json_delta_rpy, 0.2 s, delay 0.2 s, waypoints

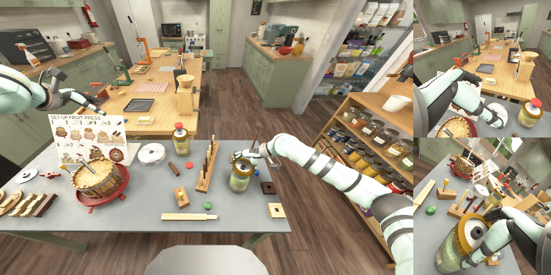R 450 -164 178, -11 16 -98, 54 84 8, 81, tips 12 -13 102, 18 88 104, 4 86 106. L 489 354 460, 41 -49 -77, -77 -64 0, 81, tips 13 10 103, 18 -89 104, 3 -89 105. Base. Head 0 42. Camera 89 0 699, 73 0 -69, 0 -100 0

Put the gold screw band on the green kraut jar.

{"right": {"position": {"x": -1.1, "y": -1.0, "z": -2.3}, "rotation": {"roll": 0.6, "pitch": 0.0, "yaw": -46.0}, "grip": 0.90, "thumb": {"thumb_x": -0.4, "thumb_y": 7.7, "thumb_z": 1.8}, "index": {"index_x": -0.9, "index_y": -9.9, "index_z": 3.0}, "middle": {"middle_x": 0.6, "middle_y": -9.3, "middle_z": -0.2}}, "left": {"position": {"x": 1.3, "y": 0.5, "z": -0.6}, "rotation": {"roll": 0.0, "pitch": -0.1, "yaw": 0.1}}, "base": {"forward": 0.1, "left": 0.3, "turn_left": 0.0}, "head": {"pan": -0.1, "tilt": 0.0}}
